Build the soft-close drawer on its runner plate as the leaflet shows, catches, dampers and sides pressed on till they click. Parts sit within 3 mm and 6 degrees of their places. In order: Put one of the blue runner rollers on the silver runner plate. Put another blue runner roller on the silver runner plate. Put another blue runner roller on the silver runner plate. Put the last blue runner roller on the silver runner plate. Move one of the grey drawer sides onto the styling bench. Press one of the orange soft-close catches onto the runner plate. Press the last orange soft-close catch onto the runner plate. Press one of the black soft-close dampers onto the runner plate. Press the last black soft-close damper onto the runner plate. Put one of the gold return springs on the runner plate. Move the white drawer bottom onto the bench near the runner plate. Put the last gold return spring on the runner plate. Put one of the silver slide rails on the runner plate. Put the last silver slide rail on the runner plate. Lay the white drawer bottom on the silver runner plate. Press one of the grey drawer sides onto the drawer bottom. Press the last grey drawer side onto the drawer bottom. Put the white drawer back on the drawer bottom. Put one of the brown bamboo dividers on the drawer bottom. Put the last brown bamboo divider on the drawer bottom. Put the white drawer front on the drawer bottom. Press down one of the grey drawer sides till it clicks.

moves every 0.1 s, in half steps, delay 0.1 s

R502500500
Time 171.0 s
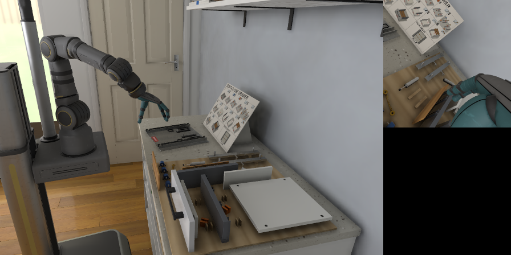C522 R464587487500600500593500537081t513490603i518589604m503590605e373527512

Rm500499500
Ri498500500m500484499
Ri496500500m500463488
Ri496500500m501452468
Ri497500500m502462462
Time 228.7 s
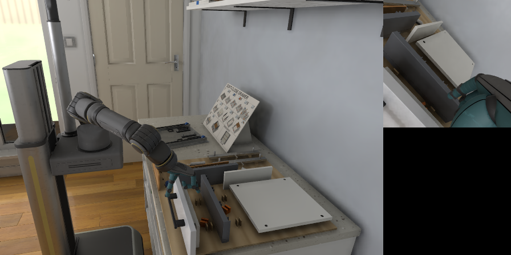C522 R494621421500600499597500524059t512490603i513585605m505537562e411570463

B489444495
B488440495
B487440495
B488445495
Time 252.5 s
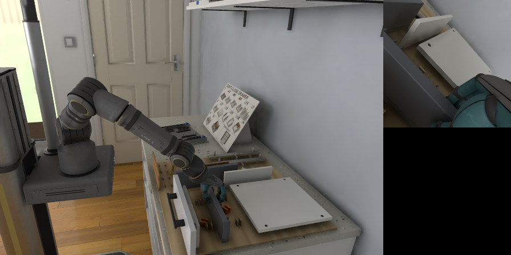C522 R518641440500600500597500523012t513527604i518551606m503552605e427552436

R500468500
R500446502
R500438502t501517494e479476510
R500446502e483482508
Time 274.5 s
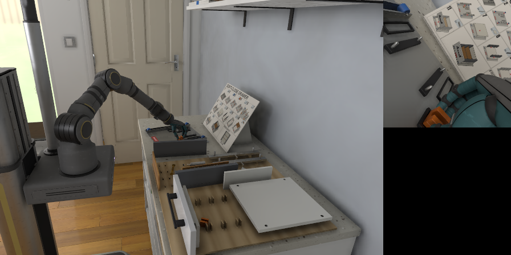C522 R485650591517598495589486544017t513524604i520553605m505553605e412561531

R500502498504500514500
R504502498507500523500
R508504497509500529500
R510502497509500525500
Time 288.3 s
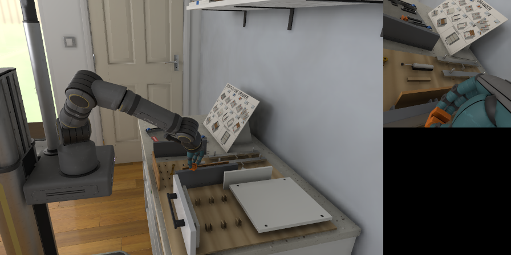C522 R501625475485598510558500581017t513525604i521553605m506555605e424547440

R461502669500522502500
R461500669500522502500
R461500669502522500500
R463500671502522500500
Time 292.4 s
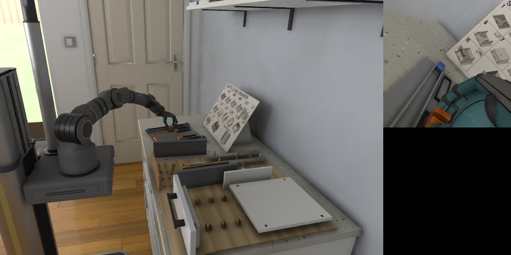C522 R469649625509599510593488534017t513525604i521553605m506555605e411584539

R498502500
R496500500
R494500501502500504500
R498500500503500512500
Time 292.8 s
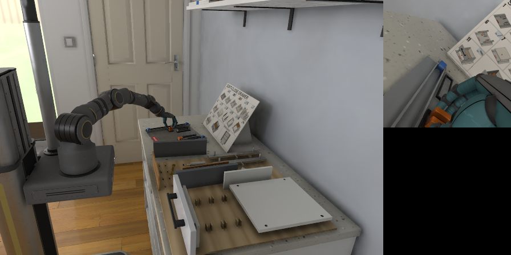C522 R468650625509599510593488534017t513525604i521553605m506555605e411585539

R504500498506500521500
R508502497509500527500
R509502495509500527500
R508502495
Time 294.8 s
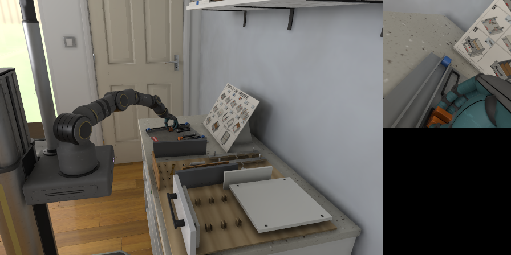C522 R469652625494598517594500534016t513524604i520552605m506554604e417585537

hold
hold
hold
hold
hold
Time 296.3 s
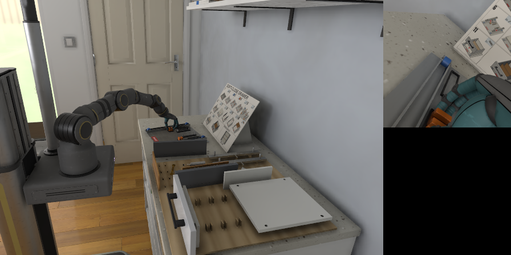C522 R469651625493599516594501534021t513521605i520553605m505555604e417585537

Rt501497500i500504500m500504500
Rt501497500m500502500
hold
Rt500499500i500502500m500501500
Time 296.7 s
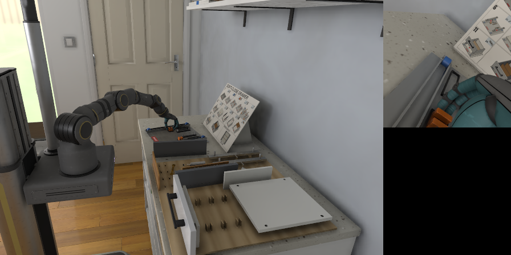C522 R469651625493599516594501534027t513518604i520557605m505558604e417585537

R500496498t499500500i500502500
R500488496t499501500m500501501
R499476494500500502500
R499458494
R500448496
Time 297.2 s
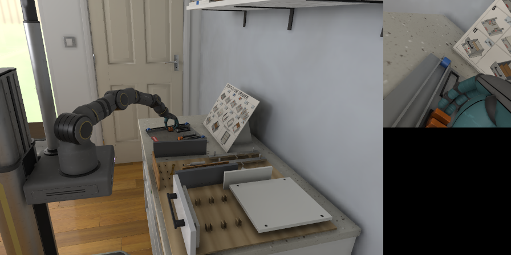C522 R469650625493599516594501534028t513518604i520559605m505559605e417584537

R500456498
R500472498i500501500
hold
hold
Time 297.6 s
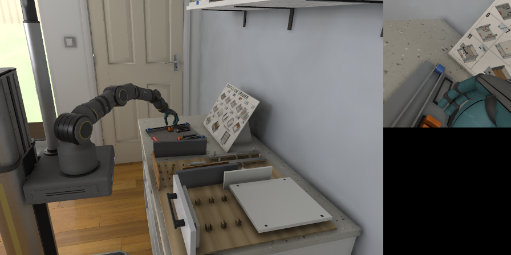C522 R469644625493598516594502534028t513519604i520559605m505559605e417579536

hold
hold
hold
R503470494t500501500i500499500
R506444485500496500500t500504499i499499500m500498499
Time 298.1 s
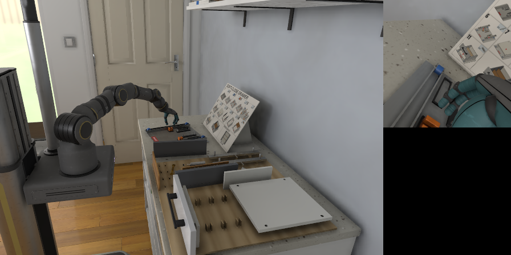C522 R469643625493599516594502534028t513519604i520560605m505559605e417579536

R519424456500488498500t500501500i500499500m500499500
R533422420498476496500
R545438384498462496500
R551460359497450494500
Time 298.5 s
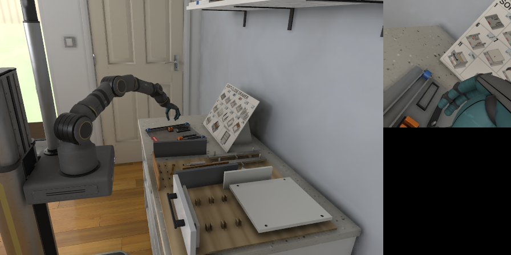C522 R472633618493599515592501540026t513520604i520559605m505558605e417568532

R555480347495442494500
R557492343495436492500
R557496343495430492500
R559496342497426492500
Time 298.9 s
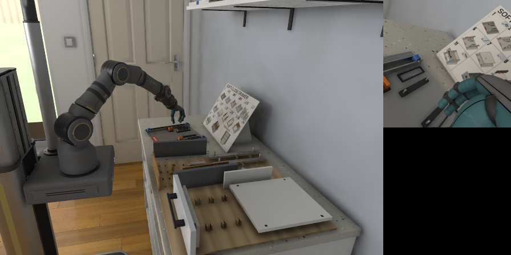C522 R481630595492599510576499565026t513520604i520559605m505558605e425550515

R561494342497422490500
R563492342499420490500
R563490342499420490500
R565490342499422492500
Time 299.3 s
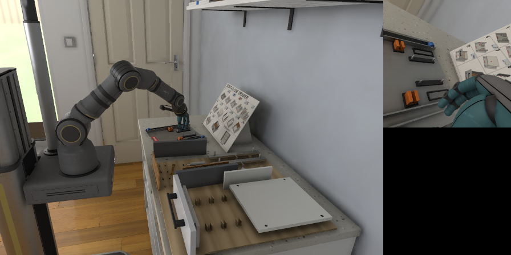C522 R489630571494600504544499590026t513520604i520559605m505558605e440548490

R565490342499426492500
R565494340499430494500
R565502340499436494500
R561510344500442496500
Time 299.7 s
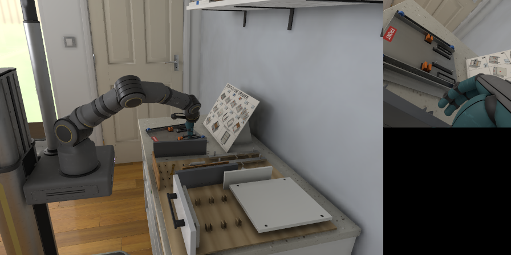C522 R499629547498600501506499600026t513520604i520559605m505558605e449556469

R555528361498452496500e522568445
R545542382498462498500
R533556416498476500500
R518560448
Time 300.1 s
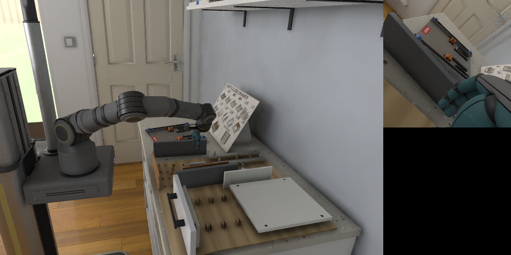C522 R507633526500600500480500598026t513520604i520559605m505558605e452566459

R509546475500494500500
R503528490
hold
hold
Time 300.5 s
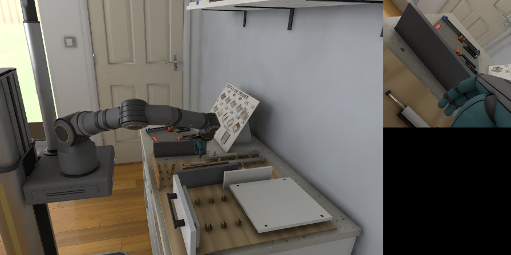C522 R509640522500600500476500597026t513520604i520559605m505558605e454572457

hold
hold
R496514498
R494530499
R492544499
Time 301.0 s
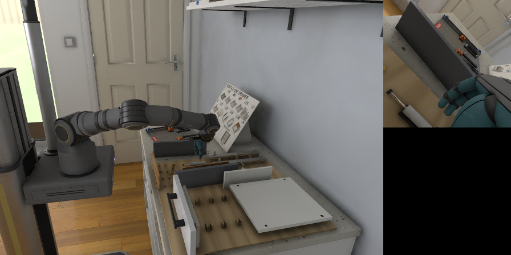C522 R508641521500600500476500597026t513520604i520559605m505558605e454572457

R494548501
R496544500
R498536500
R498522498498500500500
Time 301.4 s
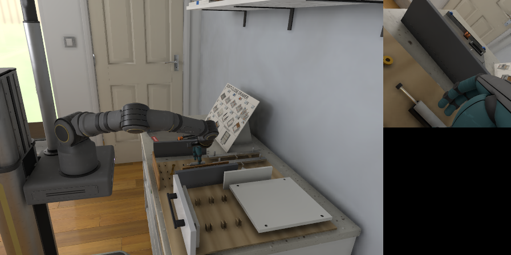C522 R508648522500600500476500597026t513520604i520559605m505558605e455575456

hold
R500504500
hold
hold
hold
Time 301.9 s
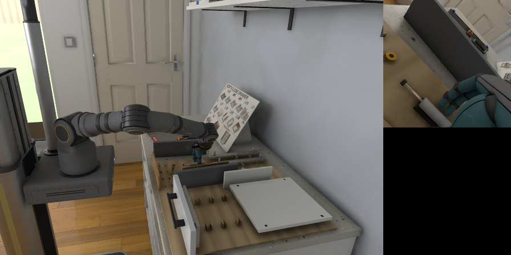C522 R508650521500600499476501597026t513520604i520559605m505558605e455576457

Rt500502500i500498500m500497500
Rt500505500i500496500m500495500
Rm500495500
Rt500505500i500496500m500495500
Rt500504500i500496500m500495500
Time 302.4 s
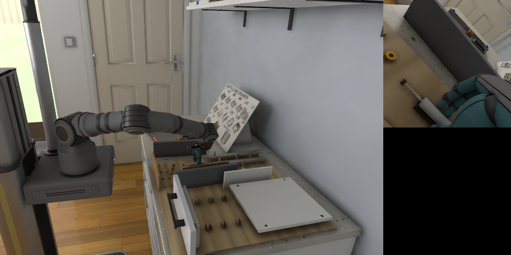C522 R508650522500600499476501597018t513524604i520555605m505554605e455576457

Rt500504500i500496500m500495500
Rt500504500i500496500m500494500
Rt500499500i500496500m500499499
Rt500499500i500496500m500500499
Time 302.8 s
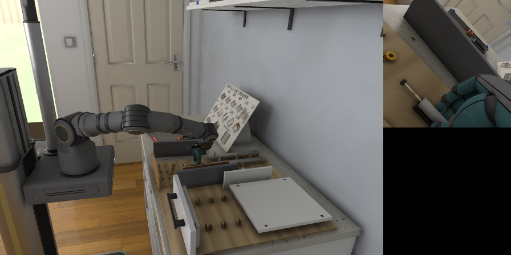C522 R508650522500600500476501597011t513527605i520551605m506549606e455576457

Ri500496500
Rt500503499i499500500m500499500
Rt501512497i499497499m500495499
Rt502520493i498494497m499491496
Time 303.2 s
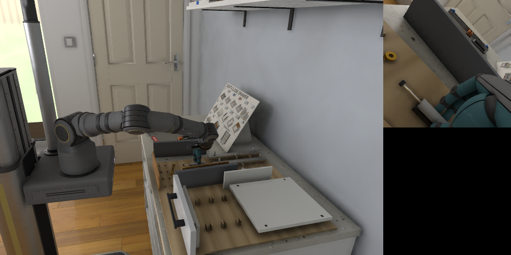C522 R508650522500600499476501597011t513526605i520549605m506549605e455576457

Rt503524491i498490496m499489495
R500498500m499489494
R500484498i498489496
R500468498t502521491m499488494
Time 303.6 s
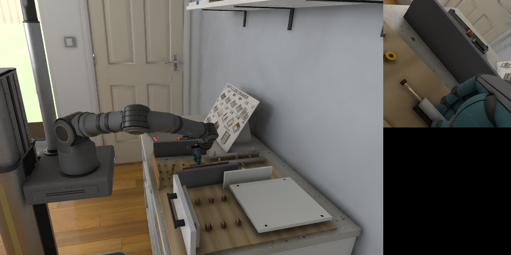C522 R508650522500600499476501597007t513529604i520549605m506549605e455576457

R500448498
R500434500
R498424504
R497418510
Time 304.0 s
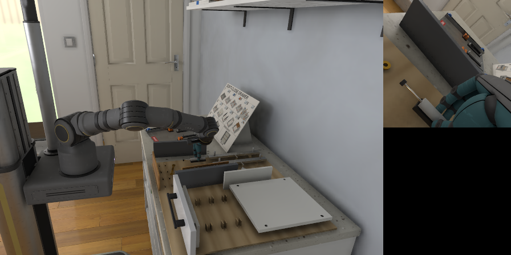C522 R508643521500600500476501597007t513529604i520549605m505549605e454573457

R488414536500496502500
R479416567500494502500
R469432602500490502500
R462452627500486500500
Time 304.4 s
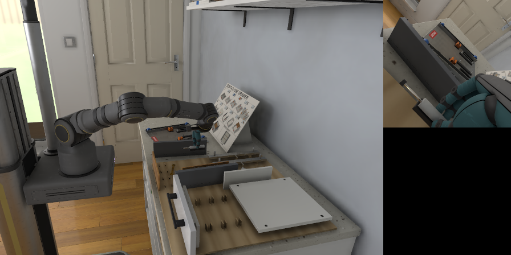C522 R506630527500600500475500597007t513529604i520549605m505549605e452567459

R458474642502484500500
R454488648502482500500
R454500650502482500500
R454510650502482500500
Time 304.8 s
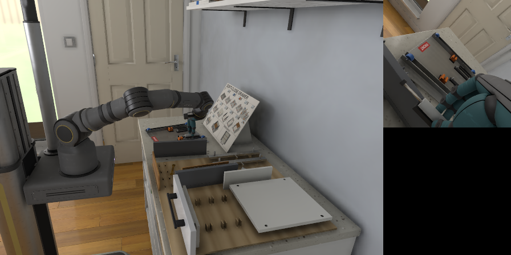C522 R499626549500600500466500594007t513529604i520549605m505549605e454566471

R456528642500486500500
R460550627500488500500
R470572594500492500500
R481584561502494500500
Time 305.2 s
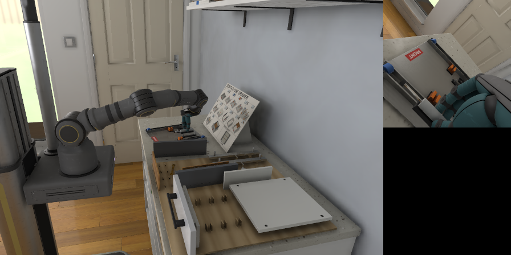C522 R493630571499600500459500591007t513529604i520549605m505549605e456572488

R491566529
R495540513
hold
hold
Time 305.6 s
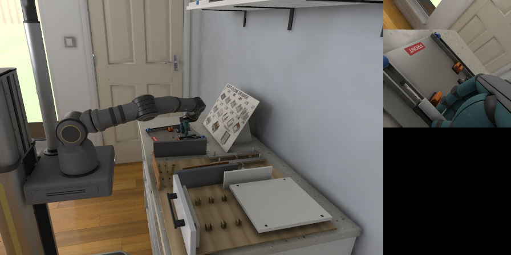C522 R491640576499600500457500590007t513529604i520549605m505549605e456579495

hold
hold
B501501500
Rt501520492 B507507500
B517518500
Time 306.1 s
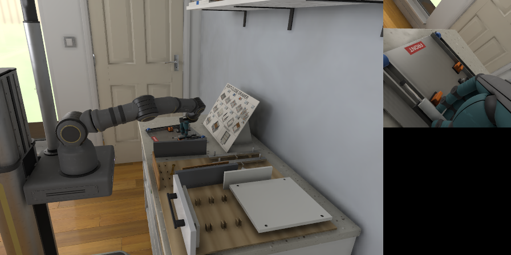C522 R491641576499600500457499590007t513529604i520549605m505549605e456579495

B527529500
B533536501
B533536501
B528530500
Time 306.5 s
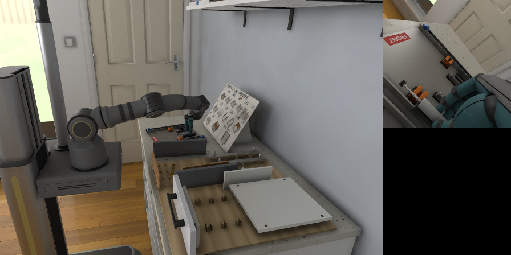C522 R498640589499600500457499590007t512529604i520548605m505549605e463579507

B519519500
hold
hold
hold
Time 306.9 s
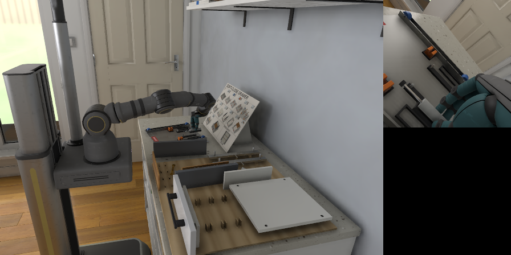C522 R505641600499600500457500590007t512529604i520548605m505549605e469579518

hold
hold
hold
R500512498512502503500
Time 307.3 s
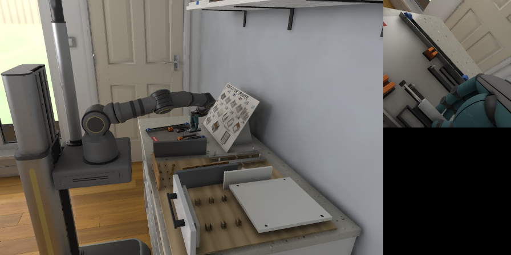C522 R504641599499600500457500590007t512529604i520548605m505549605e469579518

R500526498523502506500
R502534498531504509500
R502534498531504509500
R502524498523504507500
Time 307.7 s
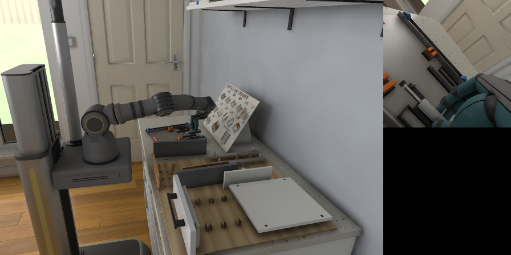C522 R504644599497600509458491590007t512529604i520548605m505549605e471582514

hold
hold
hold
R500500500502500500500
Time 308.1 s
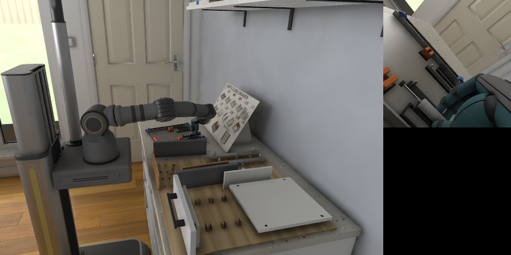C522 R504647600494598519460481590007t512529604i520548605m505549605e472585510

hold
hold
R500498498500500498500
R498500498494500497500
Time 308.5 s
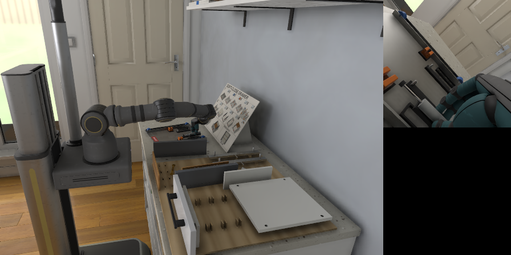C522 R504647600495598519460480589007t512529604i520548605m505549605e472586510

R498502500487500493500
R496504502483502490500
R498502502483502488500
R498504502481502488500
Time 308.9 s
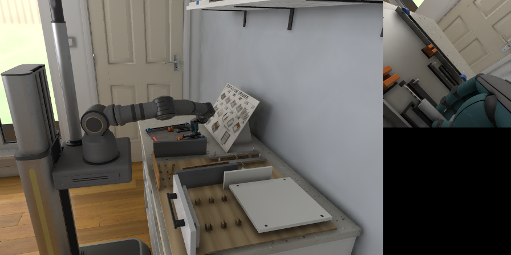C522 R504647600498599513460487591007t512529604i520548605m505549605e472584512

R498502502480502486500
R496504502480502486500
R496504502483502488500
R498504500487502491500t503520492m499487493
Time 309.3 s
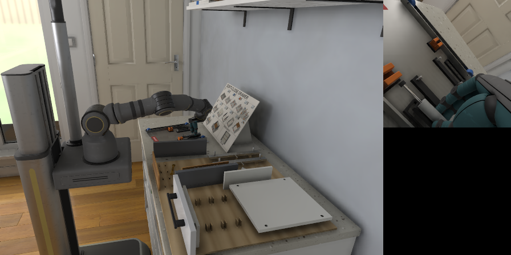C522 R504648600505600503460499592007t512529604i520548605m505549605e470580515

R500506500
R502508500
R500510498
hold
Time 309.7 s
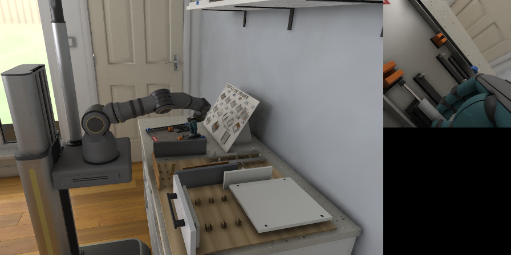C522 R504649600508600498461505592007t513529604i520548605m506549605e469578517

R498504498
R496500500
R494500501
R496500500507500505500
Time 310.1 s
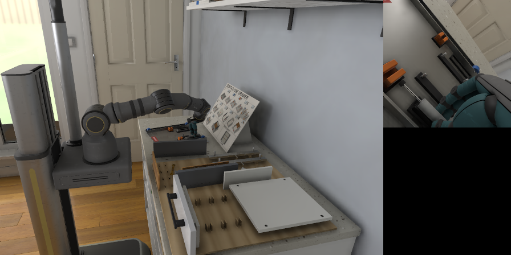C522 R504650600508600498461505592007t513529604i520548605m506549605e469579517

R500500498513500511500
R502502496518500516500
R503502494518500516500
R503502494513500513500
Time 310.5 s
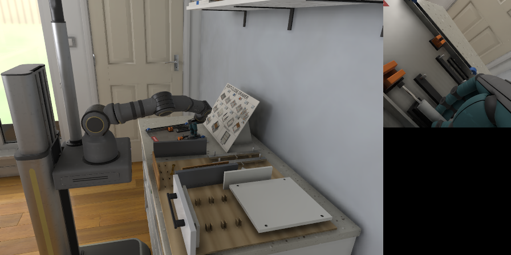C522 R504651600503600504461497592007t512528604i520547605m506548605e470581516

R504502496509500507500
R502504498
R502508498
R500510498
